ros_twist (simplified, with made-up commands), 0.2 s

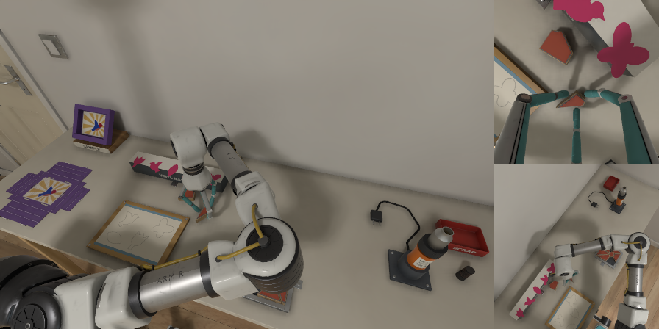R 498 -285 22, 0 0 -100, 23 -97 0, 37, tips 0 -25 199, 22 13 199, -22 13 199. Base. Camera 79 -577 721, 67 22 -71, 27 -96 -4

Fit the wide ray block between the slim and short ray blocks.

twist: {linear: {x: 0.000, y: 0.000, z: 0.000}, angular: {x: 0.00, y: 0.00, z: 0.00}}
gripper: {position: 0.029}
thumb: {thumb_x: 0.000, thumb_y: 0.017, thumb_z: 0.000}
index: {index_x: -0.017, index_y: -0.008, index_z: 0.000}
middle: {middle_x: 0.008, middle_y: -0.005, middle_z: 0.000}
cmd_vel: {linear: {x: 0.000, y: 0.000}, angular: {z: 0.00}}
